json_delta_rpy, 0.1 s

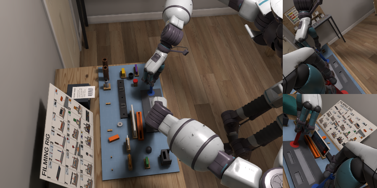R 643 -111 114, 7 5 -100, 82 56 8, 3, tips 20 46 153, 34 70 155, 8 69 154. L 647 105 116, 0 -9 -100, 13 99 -9, 2, tips 23 -46 153, 34 -67 155, 9 -71 154. Base. Camera 828 759 1167, -9 -60 -79, -99 13 1

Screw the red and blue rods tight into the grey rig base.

{"right": {"position": {"x": -0.2, "y": 1.2, "z": 0.2}, "rotation": {"roll": 0.2, "pitch": 0.4, "yaw": -8.6}, "grip": 0.00}, "left": {"position": {"x": 0.1, "y": 0.4, "z": 0.1}, "rotation": {"roll": 0.1, "pitch": 0.2, "yaw": -8.6}, "grip": 0.00, "thumb": {"thumb_x": -1.1, "thumb_y": 0.8, "thumb_z": 0.1}}}
